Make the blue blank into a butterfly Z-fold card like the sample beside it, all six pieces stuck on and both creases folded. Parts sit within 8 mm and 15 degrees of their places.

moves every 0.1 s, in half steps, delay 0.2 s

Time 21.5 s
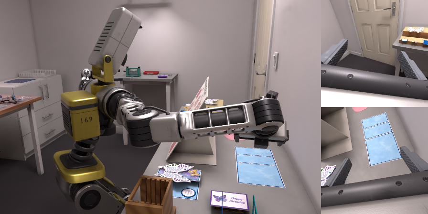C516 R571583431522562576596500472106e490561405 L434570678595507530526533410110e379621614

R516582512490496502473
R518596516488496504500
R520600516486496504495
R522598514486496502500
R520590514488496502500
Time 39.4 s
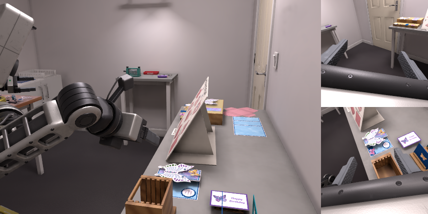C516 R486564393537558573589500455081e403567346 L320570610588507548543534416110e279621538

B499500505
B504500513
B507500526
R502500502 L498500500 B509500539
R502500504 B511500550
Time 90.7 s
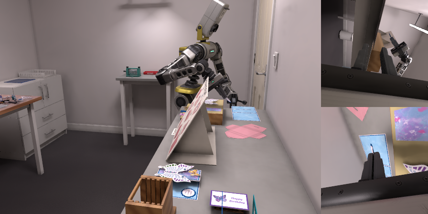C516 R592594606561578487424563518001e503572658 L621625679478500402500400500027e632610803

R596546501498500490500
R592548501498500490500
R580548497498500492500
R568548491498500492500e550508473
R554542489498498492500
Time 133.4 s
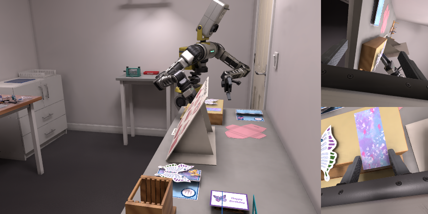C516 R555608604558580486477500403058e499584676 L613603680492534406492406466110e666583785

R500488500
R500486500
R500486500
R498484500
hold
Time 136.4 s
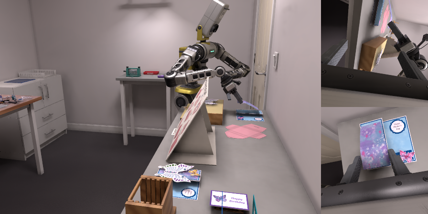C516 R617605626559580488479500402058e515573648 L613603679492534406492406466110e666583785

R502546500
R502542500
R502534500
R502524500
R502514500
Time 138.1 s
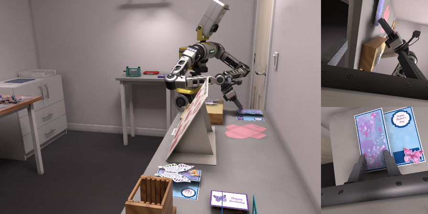C516 R618616626559580487479500402034e516577651 L613603680492534406492406466110e666583785

R512504496
R504510500
R500518500
R500522500
hold
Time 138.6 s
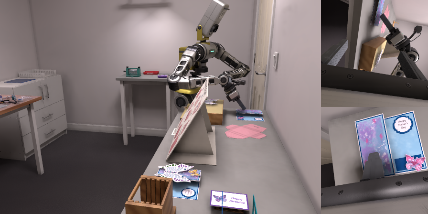C516 R622617626558580487479500402000e520579649 L613603679492534406492406466110e666583785

R498512500
R498502500
R502490500
R528488494
R552494489
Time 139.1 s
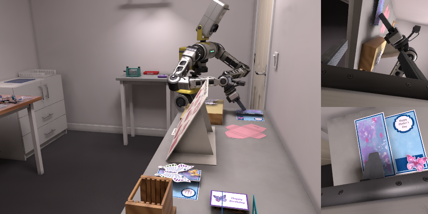C516 R623618625559580487479500402000e520579649 L613603680492534406492406466110e666583785

R542512491
R514524496
R500516500
R496510500
R496500500
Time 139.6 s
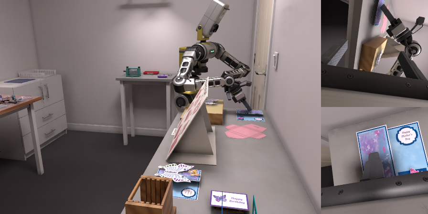C516 R631618624559580487479500402000e528582647 L613603680492534406492406466110e666583785

R502490500
R532488492500502500500
R558494487
R546512491500500500500
R516524498
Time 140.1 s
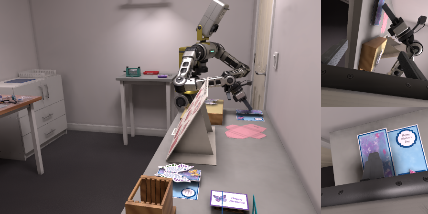C516 R635616623559580487478500402000e535584646 L613603680493534406492406466110e666583785

R500518500
hold
hold
R496500500
R492482502500500500510
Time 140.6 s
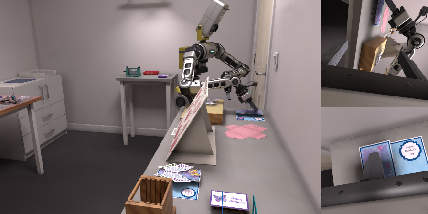C516 R639618622560579487479500402000e537585647 L613603680492534406492406467110e666583785

R478450504500500496508
R460426505498500492511e452468493
R440428509498500492500e428460501
R424438515498498492506e416466517
R416450517498498492500e415492541
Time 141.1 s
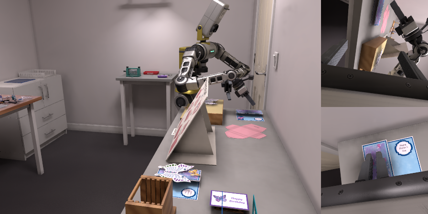C516 R633607623563577486478500402011e531581645 L613603680492534406492406466110e666583785

R410464517498498492504e423518563
R404476517500500492500
R398482517500500492503
R396488517498500494500
R396494517498500496504
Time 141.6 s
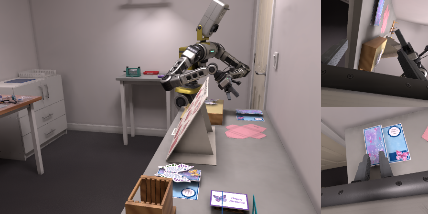C516 R606595628569571486480501402022e507583663 L613603679492534406492406466110e666583785

R396500517498500496500
R394506516498500494504
R396510517500500494500
R396514517500500496504
R396520517500502496500
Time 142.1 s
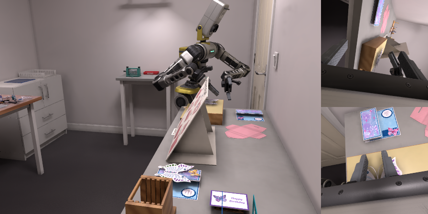C516 R581595632573567484479500402030e497587686 L613603679492534406492406466110e666583785

R396524519500502496506
R398528517500502498500e509506574
R402532515500502498505e521518558
R408536515500502498500e519512548
R414536515500502498500
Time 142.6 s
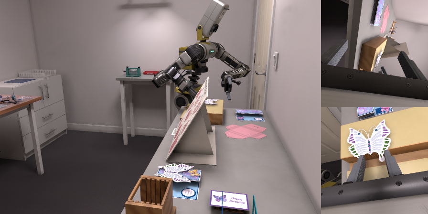C516 R553600636575564483478500402045e495587711 L613603680492534406492406466110e666583785

R434528511500502498500
R458520507
R482510504
hold
hold
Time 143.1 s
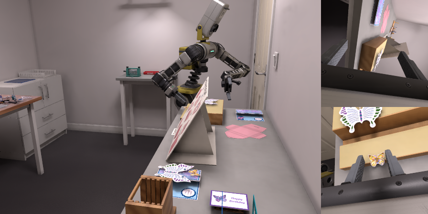C516 R535608639576563482476500403045e498588720 L613603679492534406492406466110e666583785

R508520496504500514500
R514536494506498524500
R510534496504498518500
R504526498
R502516500
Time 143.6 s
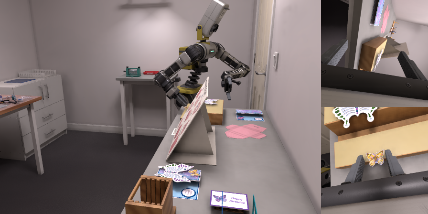C516 R537612638569571484477500403045e497587718 L613603679492534406492406466110e666583785

R500508500
R500504500
hold
hold
R500500500500500502487
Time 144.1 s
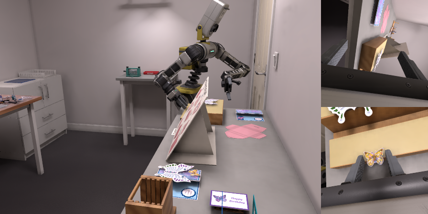C516 R537616638568572484477500403045e497588718 L613603680492534406492406466110e666583785

hold
R500500500500500500500
hold
R500500500500500500497
hold
R500500500500500500497
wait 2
R502486500500498500500
R510468498500494500500
R532448494500486500500
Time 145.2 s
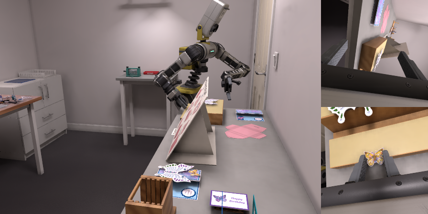C516 R537616638567572484477500403035e497588718 L613603679492534406492406466110e666583785

R558436491500480502500
R582444487500478502500
R596458483500478502500
R602470481500480500500
R606480482500482500500
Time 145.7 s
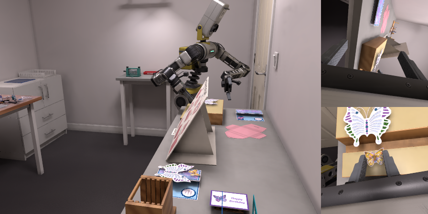C516 R549603637568573493491500400035e493584706 L613603680492534406492406466110e666583785

R608486484500484500500
R608490482500488500500
R608498482500490498500
R608504482500492498500
R606508482500494498500
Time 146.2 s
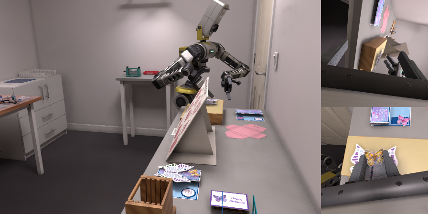C516 R578597632567574505507500400035e497583680 L613603680493534406492406466110e666583785

R606512482
R608520482
R608524482500500498500
R606528484e567484435
R602532481498500496500e575500449
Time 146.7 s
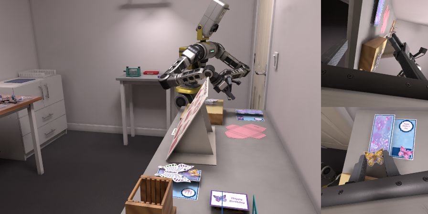C516 R607600627567574509512500401035e509578657 L613603680493534406492406466110e666583785

R598534481e583518465
R592534483e586532481
R572526491
R548518497500498498500
R522510500
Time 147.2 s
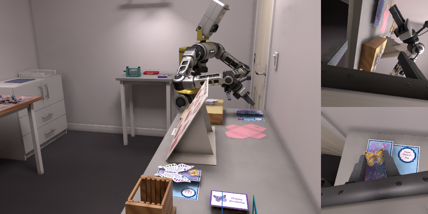C516 R636609622568573509513500401035e533580644 L613603679493534406492406466110e666583785

R508502500
R502500500
hold
R500502500
R502514500
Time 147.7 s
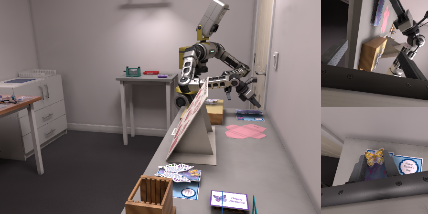C516 R640611622569572509513500401035e536581644 L613603680492534406492406466110e666583785

R504526500
R504528500
R504522500
R502516500
R500510500500500498509
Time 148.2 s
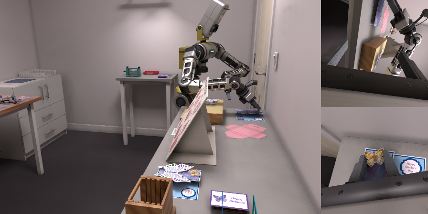C516 R641615622569572509513500401035e537583645 L613603679492534406492406466110e666583785

hold
hold
hold
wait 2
R500490500
R502482500500500502460
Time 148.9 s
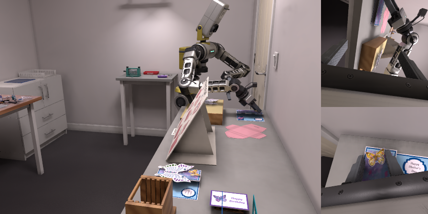C516 R641618622569571509513500401044e537584646 L613603680492534406492406466110e666583785

R508484498500500500460
R510496498500500500470
R508504498
R504510500
R500518500
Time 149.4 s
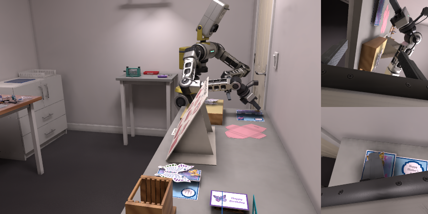C516 R643615622569572509513500401000e538583645 L613603679492534406492406466110e666583785

R498522500
R500516500
hold
hold
hold
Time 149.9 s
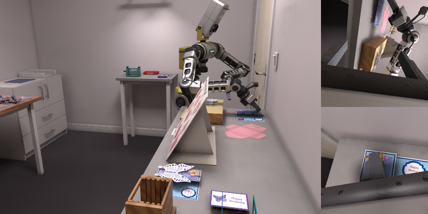C516 R643617622570571509513499401000e539584646 L613603680492534406492406467110e666583785

R498496502
R494476502502498504519
R476454510500492502500
R452446519500484502527
R430450525500482502500e438460495
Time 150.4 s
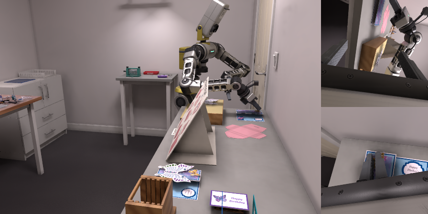C516 R641612623569572511516500401019e537582644 L614603679492534406492406466110e666583785

R418454529500482502510e426458505
R411462535500484502500e420460515
R409468535500486502508e426480529
R406476533500486502500
R404482531500486500507
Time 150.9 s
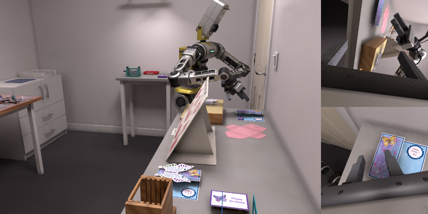C516 R621602630565573520529500404051e521573645 L613603680492534406492406466110e666583785

R402488529500488502500
R400494527500490502508
R398498527502490502500
R398502527502490502508
R404506525500490502500
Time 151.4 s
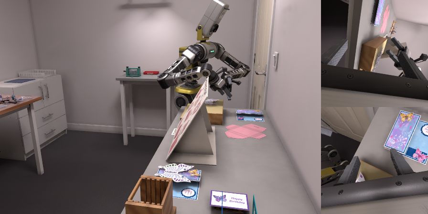C516 R595598638562574526539499408066e506578660 L613603679492534406492406466110e666583785

R414508521500490502500
R434506515500492502500
R458504509
R480502504500498500500
R494502502500498500503
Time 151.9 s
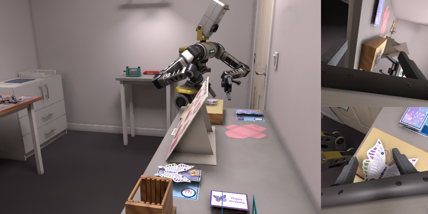C516 R573598643559574531547500411074e497582677 L613603680492534406492406466110e666583785

hold
hold
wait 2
R504516502
R508532504
R506532504
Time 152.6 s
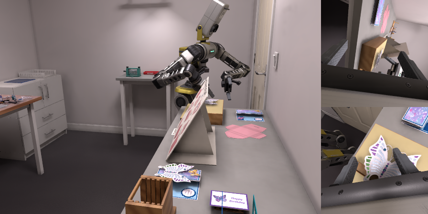C516 R572599643559574532547500412077e496582679 L613603680492534406492406466110e666583785

R504524502
R502514500
R500508500
hold
R500502500
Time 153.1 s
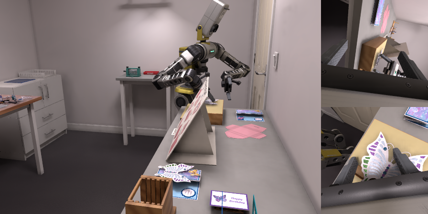C516 R573605644559574532547500412077e497583681 L613603679492534406492406466110e666583785

R500500500500500500483
hold
hold
hold
hold
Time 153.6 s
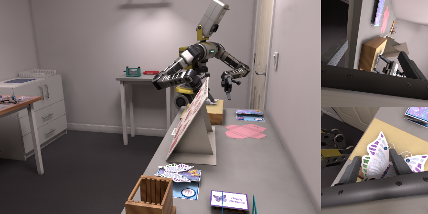C516 R573606644559574532547500412063e497584681 L613603680492534406492406466110e666583785

R500500500500500500495
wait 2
R504488500
R512472496
R538464489
R568464481
R588476475
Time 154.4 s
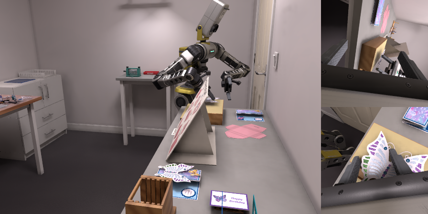C516 R577601643559574532547500412063e498582676 L613603680492534406492406466110e666583785

R598492473500502500500
R600506471
R600514471
R600524473500500498500
R596534473
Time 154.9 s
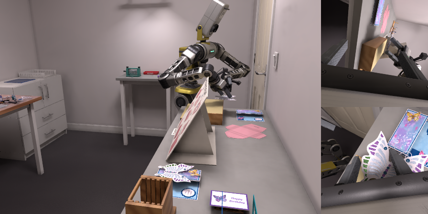C516 R600599637558575532547501412063e507577658 L613603680493534406492406466110e666583785

R588540473
R578542475
R560534481
R540524491500498498500
R518512498
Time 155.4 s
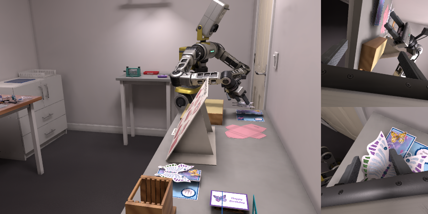C516 R624608630559574532547501412063e524571643 L613603679493534406492406466110e666583785

R506504500500500500500
hold
hold
R500514502
R502528504498498500500
R502530504
